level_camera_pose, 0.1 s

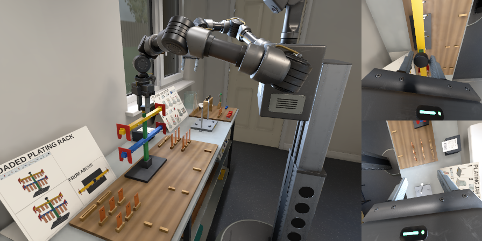R 56 177 1407, -15 92 -35, -93 -1 37, 76. L -171 309 960, 0 100 0, 77 0 -64, 41. Base. Camera 654, 0 36 93, 100 -1 0
R514544602485592465407499537076 L457577490500600500577500436041 B500500500

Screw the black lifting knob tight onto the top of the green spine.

L457577490500600500598500483041
